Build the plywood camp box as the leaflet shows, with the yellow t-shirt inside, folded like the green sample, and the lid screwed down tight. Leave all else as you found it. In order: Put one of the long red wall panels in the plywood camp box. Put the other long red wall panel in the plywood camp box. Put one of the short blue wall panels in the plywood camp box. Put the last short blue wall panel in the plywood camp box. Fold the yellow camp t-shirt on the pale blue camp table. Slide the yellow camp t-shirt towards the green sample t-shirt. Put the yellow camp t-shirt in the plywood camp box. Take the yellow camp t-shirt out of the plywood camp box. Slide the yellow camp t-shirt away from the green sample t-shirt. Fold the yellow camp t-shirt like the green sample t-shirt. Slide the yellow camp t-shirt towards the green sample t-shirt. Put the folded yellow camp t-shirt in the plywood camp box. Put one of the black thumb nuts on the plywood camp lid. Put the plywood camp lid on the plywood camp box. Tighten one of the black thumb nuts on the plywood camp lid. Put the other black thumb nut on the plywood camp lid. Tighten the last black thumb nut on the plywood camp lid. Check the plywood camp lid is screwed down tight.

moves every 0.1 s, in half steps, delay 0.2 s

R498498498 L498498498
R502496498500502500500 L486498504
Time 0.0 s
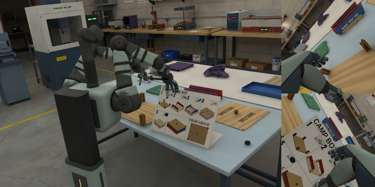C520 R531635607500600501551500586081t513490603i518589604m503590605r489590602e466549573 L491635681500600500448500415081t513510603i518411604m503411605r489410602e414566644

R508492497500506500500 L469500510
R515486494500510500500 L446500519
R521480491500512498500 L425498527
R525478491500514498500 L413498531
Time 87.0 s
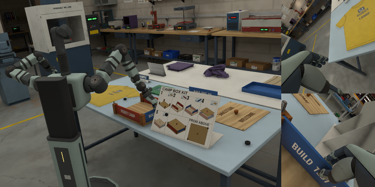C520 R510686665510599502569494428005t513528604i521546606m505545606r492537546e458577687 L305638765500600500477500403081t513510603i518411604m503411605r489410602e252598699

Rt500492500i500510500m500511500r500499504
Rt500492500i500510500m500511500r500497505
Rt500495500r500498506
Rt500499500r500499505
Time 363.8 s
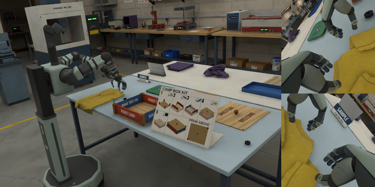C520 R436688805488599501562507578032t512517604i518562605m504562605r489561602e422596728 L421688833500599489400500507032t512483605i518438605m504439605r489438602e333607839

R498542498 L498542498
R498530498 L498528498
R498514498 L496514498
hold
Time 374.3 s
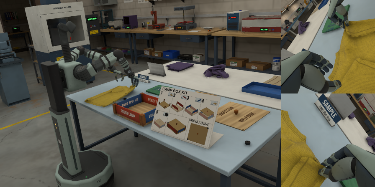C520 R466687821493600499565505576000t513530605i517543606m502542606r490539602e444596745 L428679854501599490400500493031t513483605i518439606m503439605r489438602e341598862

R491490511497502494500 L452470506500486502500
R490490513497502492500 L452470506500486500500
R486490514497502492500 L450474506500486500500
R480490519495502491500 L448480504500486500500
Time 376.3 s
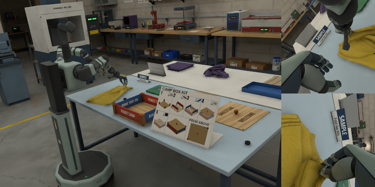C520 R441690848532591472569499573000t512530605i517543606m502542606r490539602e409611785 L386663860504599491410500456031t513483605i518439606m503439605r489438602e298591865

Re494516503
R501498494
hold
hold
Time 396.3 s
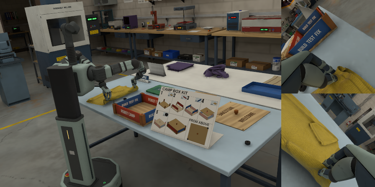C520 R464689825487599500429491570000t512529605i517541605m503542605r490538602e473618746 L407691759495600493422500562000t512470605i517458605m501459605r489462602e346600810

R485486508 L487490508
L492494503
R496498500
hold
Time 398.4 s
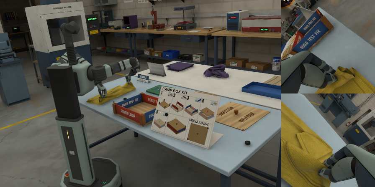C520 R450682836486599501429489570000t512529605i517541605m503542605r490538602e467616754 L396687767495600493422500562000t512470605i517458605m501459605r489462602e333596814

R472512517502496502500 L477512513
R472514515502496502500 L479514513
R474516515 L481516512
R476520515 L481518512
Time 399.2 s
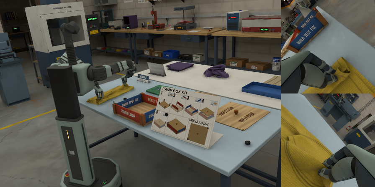C520 R440689844484599503426487566000t512529605i517541605m503542605r490538602e459621763 L388694773495600493422500562000t512470605i517458605m501459605r489462602e326599817

hold
R498498496
hold
hold
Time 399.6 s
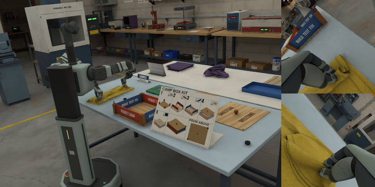C520 R438691845484599503426487566000t512529605i517541605m503542605r490538602e457623764 L387695774495600493422500562000t512470605i517458605m501459605r489462602e325600817

hold
hold
R500498496
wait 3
R498498498 L502500496
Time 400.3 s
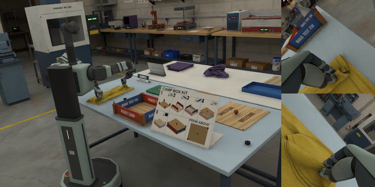C520 R438691845484599503426487566000t512529605i517541605m503542605r490538602e457623764 L387695774495600493422500562000t512470605i517458605m501459605r489462602e325600817

R498500498500500502500 L505500493
R496504498 L509500491500498500500
R496504498 L513500488
R496504500 L512500486
R496504500 L512500486
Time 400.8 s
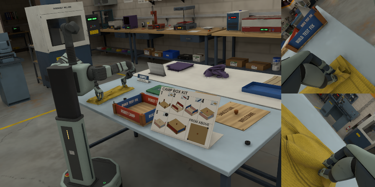C520 R438692845483599503426486566000t512529605i517541605m503542605r490538602e457623764 L388695773495600493421500562000t512470605i517458605m501459605r489462602e326600817

R496504498 L509500491
R498502498 L505500493
R498500498
hold
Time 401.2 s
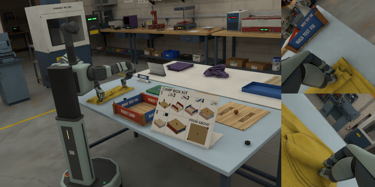C520 R438693846483599503426486566000t512529605i517541605m503542605r490538602e456624765 L391695771495600493421500562000t512470605i517458605m501459605r489462602e330601816

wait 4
R496498498t502522491i499489495m501497498r500502500 L498500500t503479492i499511495m502505497r500498500
Rt501509496i500503500m500506500r499507500 L496502500t502492497i500497500m502496499r500493500
R494498501t500494499i500515501m500514500r499520501 L494502503t501508500i501486501m500485501r498481501
R492498501t500488500i500518501m500517501r499521501 L493502505502502502500t501514500i502483501m501485500r499480500
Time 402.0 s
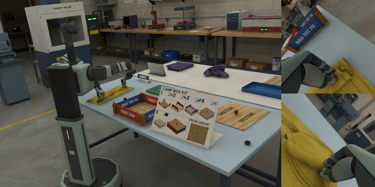C520 R438693846483599503426486566000t512529605i518541605m503542605r490539602e456625765 L391696771495600493421500562000t511469605i517458605m502458605r489461602e330601816

R490498501502500502500t500485500i500518499m500514500r500515500 L491502505504502503500t501517500i501483499m501486499r500485500
R490498501502500504500t500491500i500510499r501507499 L491500505505500505500t500510500i500491499m501491499r502492499
R492498501502500504500t500497500i500504499m500503500 L492498503505500505500t500503500i500497499m500495500
R490498503502500502500 L492498503505500505500
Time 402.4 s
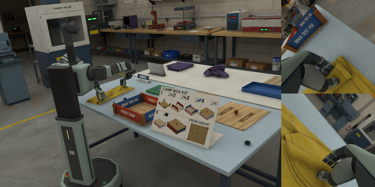C520 R436693847483598503426485566026t513520604i518558606m503559605r489559603e455625765 L390696772493600495422498562025t512480604i518442606m503443605r488442603e330601816

R492498503502500502500 L491498505505500505500
R492498501502500504500 L491500505505502505500
R492498501504500503500 L490500503502502504500
R492498501 L490500503502500504500
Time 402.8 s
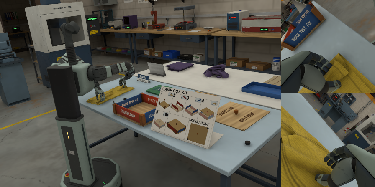C520 R435693848481598505427482566032t513517604i518562605m503562605r489561602e454626766 L388696773489599498422493562032t513483604i517438605m503438605r490438602e331598815

R492496503502502502500 L491498505505500505500
R490496503502502504500 L491498505505500505500
R492498501502500504500 L491498505505500505500
R492498501502500504500 L492500503505502505500
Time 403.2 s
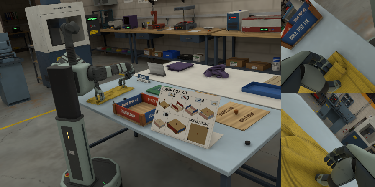C520 R433693849479597507427480566032t513517604i518562605m503562605r489562602e454627766 L386696775486599501423488562032t513483604i517438605m503438605r490438602e332596815

R492498501 L492500503
R496498500502500502500 L494500503502500502500
R496498498
hold
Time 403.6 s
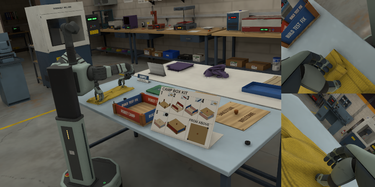C520 R432693850476597509428477566032t513517604i518562605m503562605r489562602e454628766 L385696776482598504424484563032t513483604i517438605m503438605r490438602e333595814

hold
hold
hold
R498484498 L498484498e492494499
R500468496 L498466498500500502500e487480495
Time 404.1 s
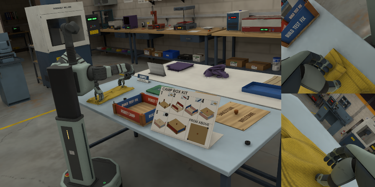C520 R432693850476597509428476565032t513517604i518562605m503562605r489562602e454628766 L385696776482598504424483562032t513483604i517438605m503438605r490438602e333595814

R499450494502502498500 L498448500
R501440490 L498438504
R506444481498510496500 L499442510500492498500
R509456471494518497500e538478467 L500456516498484496500
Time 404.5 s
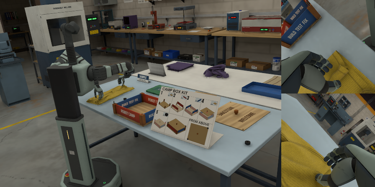C520 R432687850476597510428476566032t513517604i518562605m503562605r489562602e457624764 L384690776481598504424482562032t513483604i517438605m503438605r490438602e330590813

R514464464491524495500e544484461 L501466524497480494500
R515470460491526495500 L501472528497480492500
R517470456491526495500 L502472530497478492500
R517472456491526495500 L499474528497478494500
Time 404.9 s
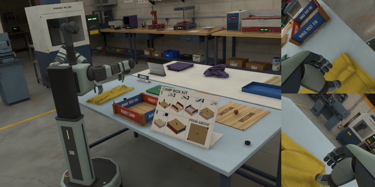C520 R434678845480598509436480575032t513517604i518562605m503562605r489562602e465618757 L385680780483599501418485555032t513483604i517438605m503438605r490438602e322584811

R517472458491526493500 L500474530497478494500
R517474458491526493500 L502474530497480492500
R517474458491526495500 L500474530497478492500
R517472458491526495500 L500474530497478494500
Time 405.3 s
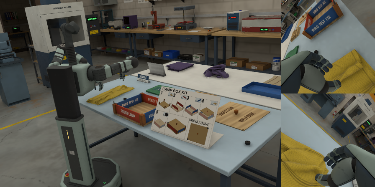C520 R438672836485599506452488587032t513517604i518562605m503562605r489562602e473614746 L386674787488599497409491541032t513483604i517438605m503438605r490438602e314583811

R517472456491526495500 L500474530497478494500
R515474458491526495500 L502476530499480494500
R512478466493520495500 L501480524499484494500
R509484477496514497500 L500484516500488496500
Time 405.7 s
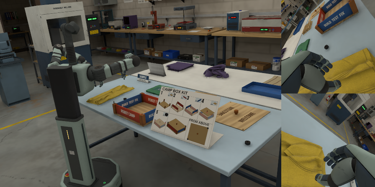C520 R443666827490599502470495595032t513517604i518562605m503562605r489562602e477609738 L386669793494600493403496526032t513483604i517438605m503438605r490438602e306582810

R505492487496508498500 L499492508500492498500
hold
hold
hold
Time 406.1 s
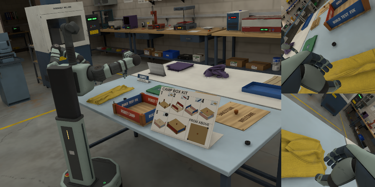C520 R445663821492600499482499598032t513517604i518562605m503562605r489562602e478607735 L387665797498600492401499516032t513483604i517438605m503438605r490438602e303581810

hold
L498498498
B497502498
B489507491
B478514481
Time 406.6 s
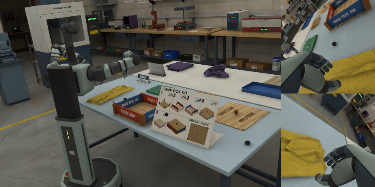C520 R445663821492600499482500598032t513517604i518562605m503562605r489562602e478606735 L387665797498600492401499516032t513483604i517438605m503438605r490438602e303581810

L491496493500500498500 B468521472
R491492491 B458527465
B452532460
B449534456
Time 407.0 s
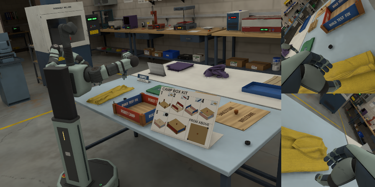C520 R443663811492600499487500599032t513517604i518562605m503562605r489562602e471606723 L384666791497600492402499521032t513483604i517438605m503438605r490438602e299581807

B448535455
B451532458
B455529462
B462525468
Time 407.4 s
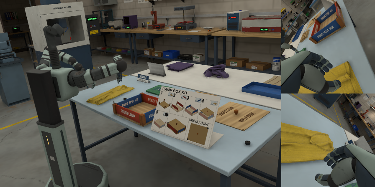C520 R432663784492600500499500600032t513517604i518562605m503562605r489562602e450606694 L370665771497600492406500533032t513483604i517438605m503438605r490438602e290582799

B471519475
B483511484
hold
hold
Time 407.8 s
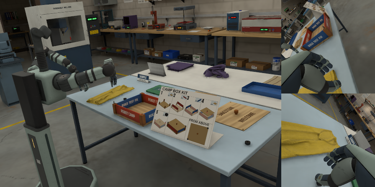C520 R422662765492600501509500600032t513517604i518562605m503562605r489562602e431607674 L359665758496600492410500543032t513483604i517438605m503438605r490438602e283582794

hold
L500498496
hold
hold
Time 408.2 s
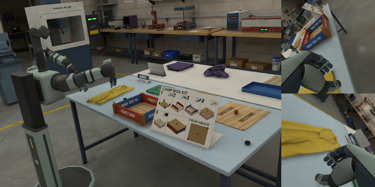C520 R423664764492600501511500599032t513517604i518562605m503562605r489562602e429607672 L360666758496600492410499544032t513483604i517438605m503438605r490438602e282582794

hold
hold
hold
hold
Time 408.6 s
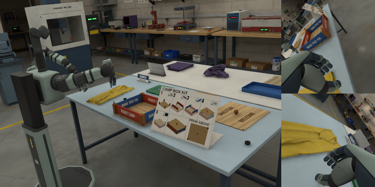C520 R422663763492600501511500599032t513517604i518562605m503562605r489562602e429606672 L359665757496600492410500544032t513483604i517438605m503438605r490438602e282582793

R492500499500502500500 L499500506500494500500
R484502500 L500502516500486500500
R476508503500504500500 L501506528500476500500
R472510503500506500500 L502508536500470500500
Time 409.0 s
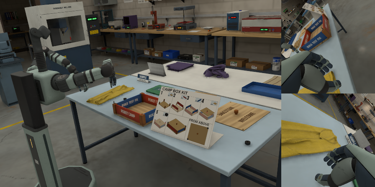C520 R422663764492600501511500599032t513517604i518562605m503562605r489562602e429606672 L359665758496600492409500542032t513483604i517438605m503438605r490438602e282582794

R470512504500508500500 L503510538500470498500
R470510504500506500500 L505508538500470498500
R470510504500506500500 L505508538500468500500
R472510503502506500500 L505510538500468500500
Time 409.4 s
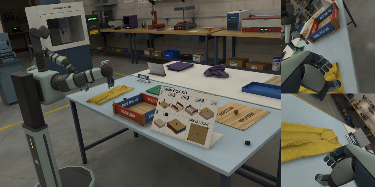C520 R416665765492600501515500599032t513517604i518562605m503562605r489562602e429607673 L360667765498600491403500523032t513483604i517438605m503438605r490438602e280583794

R470512504502506502500 L504510536500468500500
R470512504500508502500 L504508536500468500500
R470510504500508500500 L503508538500470500500
R470510504500506500500 L503508538500470500500
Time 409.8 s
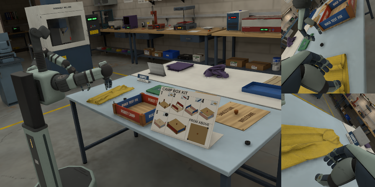C520 R410668766491600502520500598032t513517604i518562605m503562605r489562602e428607676 L362669774500600490400500499032t513483604i517438605m503438605r490438602e280584795

R470512504500506500500 L505508538500468500500
R472512503500506500500 L504510536500468500500
R472512503500506502500 L504510534500468500500e513510505
R472512501500506502500 L504512532500468500500
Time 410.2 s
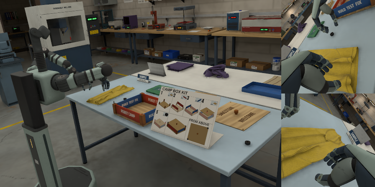C520 R404671767491600502525500597032t513517604i518562605m503562605r489562602e428608680 L363671782502599490403500476032t513483604i517438605m503438605r490438602e281584795

R472516499502506500500e496516521 L503514524500470498500
R469522498502506500500 L502522514502474498500
R459540493506504499500 L497540494503484496500
R452558488510502497500 L495556476505492491500
